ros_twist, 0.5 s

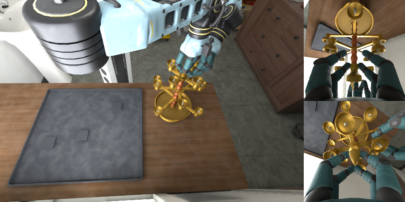R 430 -77 326, 11 -4 -99, 36 93 0, 17, tips 18 -16 130, 19 17 130, -19 5 126, -19 -5 127. L 422 10 267, -8 -70 -71, 99 -11 0, 34, tips 19 25 131, 19 -25 131, -19 -17 133, -19 16 133. Base. Camera 527 -447 686, -29 44 -85, 79 61 5

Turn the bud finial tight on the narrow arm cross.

right_twist: {linear: {x: -0.033, y: -0.015, z: 0.000}, angular: {x: 0.00, y: 0.00, z: -2.09}}
right_gripper: {position: 0.002}
right_thumb: {thumb_x: 0.000, thumb_y: 0.000, thumb_z: 0.000}
right_index: {index_x: 0.000, index_y: 0.002, index_z: 0.002}
right_middle: {middle_x: 0.000, middle_y: 0.000, middle_z: 0.002}
right_ring: {ring_x: 0.000, ring_y: -0.002, ring_z: 0.001}
left_twist: {linear: {x: 0.000, y: 0.000, z: 0.000}, angular: {x: 0.00, y: 0.00, z: 0.00}}
left_gripper: {position: 0.033}
left_thumb: {thumb_x: 0.000, thumb_y: 0.000, thumb_z: 0.000}
left_index: {index_x: 0.000, index_y: 0.000, index_z: 0.000}
left_middle: {middle_x: 0.000, middle_y: 0.000, middle_z: 0.000}
left_ring: {ring_x: 0.000, ring_y: 0.000, ring_z: 0.000}
cmd_vel: {linear: {x: 0.000, y: 0.000}, angular: {z: 0.000}}
